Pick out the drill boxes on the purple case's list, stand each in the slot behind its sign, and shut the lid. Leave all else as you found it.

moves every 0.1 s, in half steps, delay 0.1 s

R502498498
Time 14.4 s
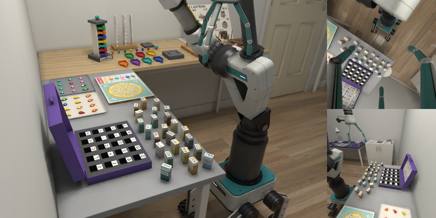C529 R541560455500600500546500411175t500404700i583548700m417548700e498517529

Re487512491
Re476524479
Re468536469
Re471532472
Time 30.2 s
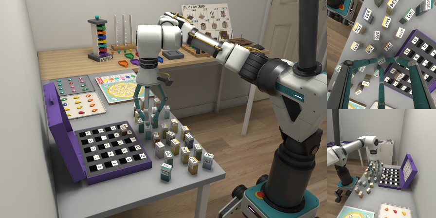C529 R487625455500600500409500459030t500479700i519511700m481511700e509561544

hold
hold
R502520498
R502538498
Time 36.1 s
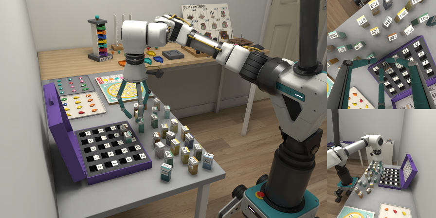C529 R476622458499600499436499424030t500478699i518511699m482510699e508564544

R514512529
R507510507
R504506499
hold
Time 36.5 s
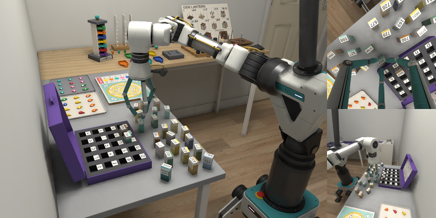C529 R479624466500600499434500425030t500478699i518511699m482510699e511566551

hold
hold
R502518498502504500500
R500538498502508500500
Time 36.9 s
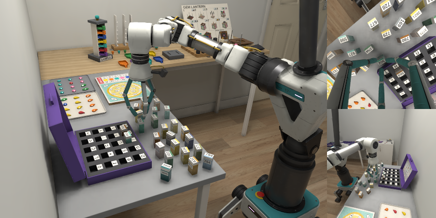C529 R479625466500600500434500425030t500478699i518511699m482510699e511566551

R500546498
R500538500t500502500i499499500m502499500
R504522501t500504500i497498500m504498500
R504510501
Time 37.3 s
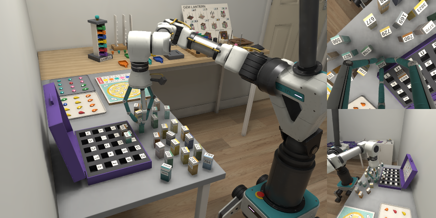C529 R479632466500600501431501427028t500479699i518510699m483510699e510569551

R502504498t500504500i497498500m504498500
Rt500504500i497498500m499500500
R502498498t500503499i496498499m505497498
R502490498t500506498i491495497m511493496
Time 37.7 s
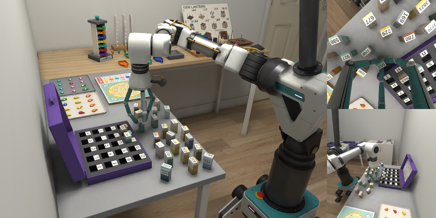C529 R479633466500600501431501427021t500483699i514509699m485509699e510570551

R502464498t500505498e502486498
R503432496i493496497m509494497e504472493
R500402480500498502500e499456473
R499394457500494500500t500506498
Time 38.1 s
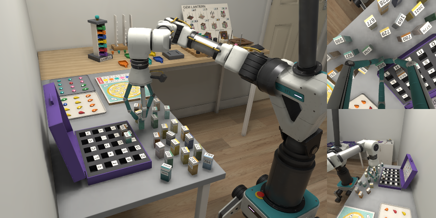C529 R479625465500600500431500427019t500483699i513507698m486508699e511566550

R495418417500490500500i494497498
R490454388500488500500
R487482367500488500500e466476379
R486496360500488500500e471480374
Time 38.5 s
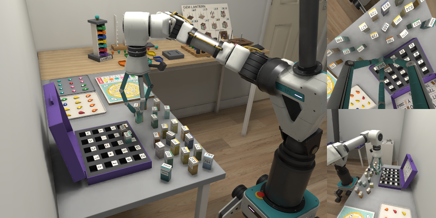C529 R477615449500600500436501423019t500483699i513508698m486509699e506559534

R488498371500488502500
R492500390500490502500
R496506430
R499512465
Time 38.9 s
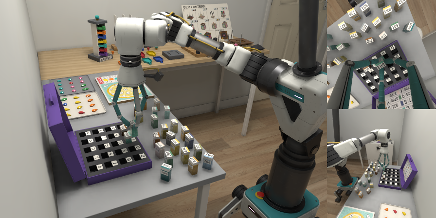C529 R475615431500600501440501420019t500483699i513508698m486509699e504557519

hold
R502506498m508493497
R502500500
hold
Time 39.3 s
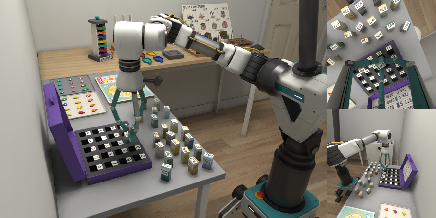C529 R474617429500600500441500420019t500483699i513508698m486508699e503557515

hold
hold
R503516496
R501534496502502502500
R501546496
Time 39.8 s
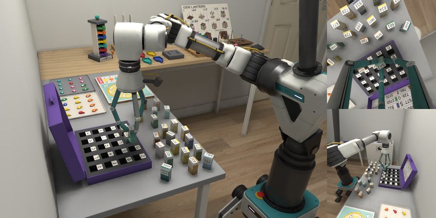C529 R474618429500600500441500420019t500483699i513508698m486508699e503558516

R500546498
R504542499e494518501
R504538499
R504532499
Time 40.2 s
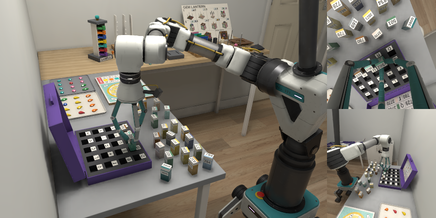C529 R474626428499600501440500420019t500483699i513508698m486508699e501561516

R504528499
R502520500
hold
hold
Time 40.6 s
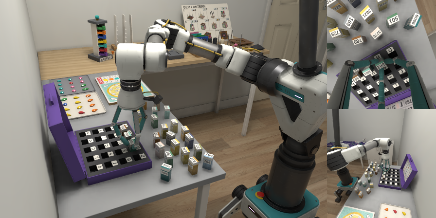C529 R474631428499600501440500420019t500483699i513508698m486508699e501563516

hold
Rt500504499i495498499m506495498
Rt500501500i498499500m502498500
Rt500499500i501500500m499500500
Rt500499500i501501500m499501500
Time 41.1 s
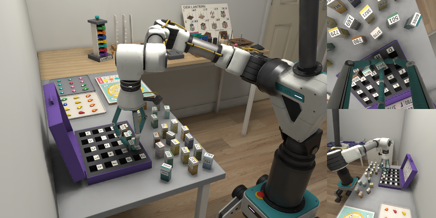C529 R474631428499600501440500420021t500482699i514508699m485509699e501563516

Rt500498500i502501500m499501500
Rm499501500
hold
Ri502501500m498501500
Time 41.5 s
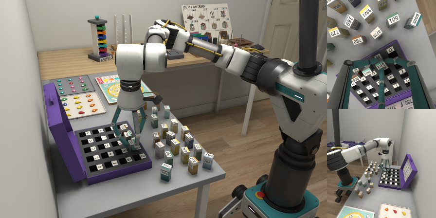C529 R474631428499600501440500420025t500480699i516509699m484510699e501563516

R504492499t500499500m498501500
R504468499502508500500i502501500
R511442496502518500500t500499500m499500500
R543436490500538502500e512462490
R581448484500558502500
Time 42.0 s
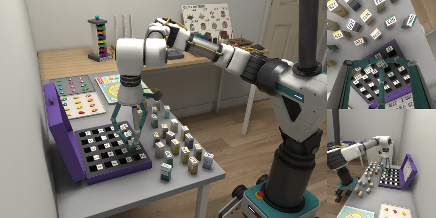C529 R475626428499600502435501424029t500479699i518510699m482511699e501561516

R612470480500572502500
R627488477500578500500
R632500476498578498500e514466491
R634502474498580500500e517460485
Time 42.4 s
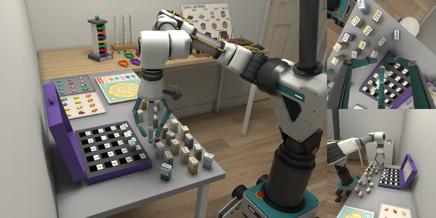C529 R492621425498600502411499455029t500479699i518510699m482511699e504554515

R634502474498580500500e520456482
R636502475498580500500e520458473
R633502476498580498500e523456470
R632502476498578498500e528450463
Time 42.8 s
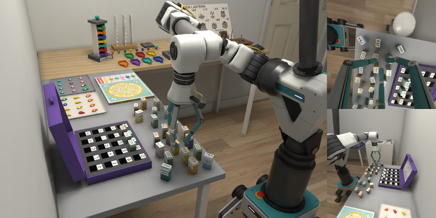C529 R514622421499600501400499499029t500479699i518510699m482511699e508546512

R621502478498572498500
R604504480498562498500
R568510487498542498500
R536514495
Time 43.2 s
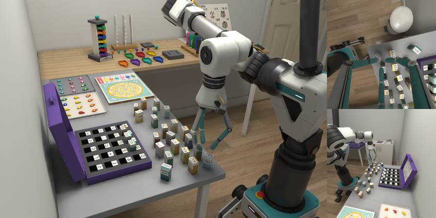C529 R535623417500600500408500540029t500479699i518510699m482511699e514536504

R513512498
R504506499500502500500
R502500498
hold
